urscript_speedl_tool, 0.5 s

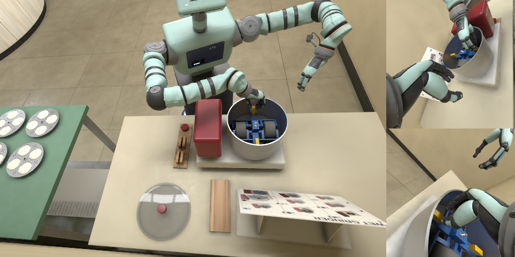R 169 773 578, 0 100 0, 100 0 -7, 16, tips 12 23 104, 17 51 106, 3 52 106. L 355 680 593, 4 100 -4, 67 0 74, 37, tips 13 -14 104, 18 -64 105, 3 -64 106. Base. Camera 985, -11 84 52, 99 13 0

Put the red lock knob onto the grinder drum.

speedl(in_tool([0.083, -0.096, -0.132, 0.00, -0.01, -0.05]), a=5) # right
rq_move(75) # right
set_thumb([0.001, -0.028, 0.001]) # right
set_index([0.002, 0.033, 0.000]) # right
set_middle([0.002, 0.035, 0.000]) # right
speedl(in_tool([0.000, 0.000, 0.000, 0.00, 0.00, 0.00]), a=5) # left
rq_move(137) # left
set_thumb([0.000, 0.000, 0.000]) # left
set_index([0.000, 0.000, 0.000]) # left
set_middle([0.000, 0.000, 0.000]) # left
set_base([0.000, 0.000, 0.000])
